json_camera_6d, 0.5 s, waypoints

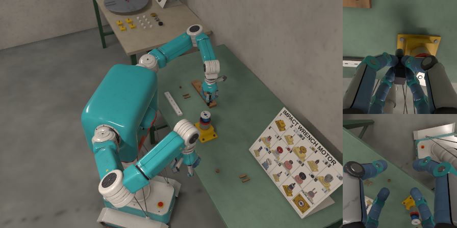R 56 206 1168, 2 68 73, -31 -69 65, 51, tips 0 -32 123, 33 0 123, 0 32 123, -33 0 123. L 202 -82 1640, 2 68 73, 95 20 -22, 12, tips 0 12 123, 13 0 123, 0 -13 122, -12 0 123. Base. Camera 1329, -2 -68 -73
{"right": {"position": [0.056, 0.206, 1.168], "rotation": [-0.950, 0.240, -0.197, -0.310, -0.693, 0.651], "gripper": 0.051, "thumb": [0.000, -0.032, 0.123], "index": [0.033, 0.000, 0.123], "middle": [0.000, 0.032, 0.123], "ring": [-0.033, 0.000, 0.123]}, "left": {"position": [0.202, -0.082, 1.640], "rotation": [0.300, -0.703, 0.645, 0.954, 0.204, -0.222], "gripper": 0.012, "thumb": [0.000, 0.012, 0.123], "index": [0.013, 0.000, 0.123], "middle": [0.000, -0.013, 0.122], "ring": [-0.012, 0.000, 0.123]}, "base": [0.000, 0.000, 0.000]}

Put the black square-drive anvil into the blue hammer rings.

{"right": {"position": [0.055, 0.206, 1.168], "rotation": [-0.950, 0.241, -0.197, -0.310, -0.693, 0.651], "gripper": 0.051, "thumb": [0.000, -0.032, 0.123], "index": [0.032, 0.000, 0.123], "middle": [0.000, 0.032, 0.123], "ring": [-0.032, 0.000, 0.123]}, "left": {"position": [0.181, -0.052, 1.569], "rotation": [0.300, -0.697, 0.651, 0.954, 0.209, -0.215], "gripper": 0.000, "thumb": [0.000, 0.001, 0.117], "index": [-0.002, 0.002, 0.115], "middle": [0.000, 0.001, 0.114], "ring": [0.004, 0.002, 0.114]}, "base": [0.000, 0.000, 0.000]}
